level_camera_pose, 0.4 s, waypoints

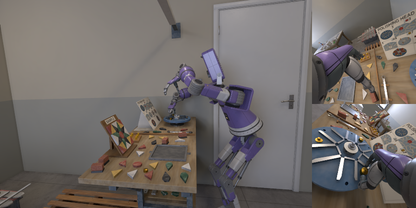R 157 407 1885, 0 100 0, -59 0 -81, 18, tips 17 23 106, 17 70 108, 7 43 74, -10 40 66. L 128 137 1511, 0 100 0, 99 0 14, 96, tips 15 12 123, 21 -106 124, 4 -106 125, -13 -107 122. Base. Camera 480, -1 15 99, 100 5 0
R539602721500600500441500419018t500500500i500500500m500500500r500500500 L532534628500600500599500514096t500500500i500500500m500500500r500500500 B500500500

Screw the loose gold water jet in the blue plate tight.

R539602720500600500522500403018i501501500r500500499
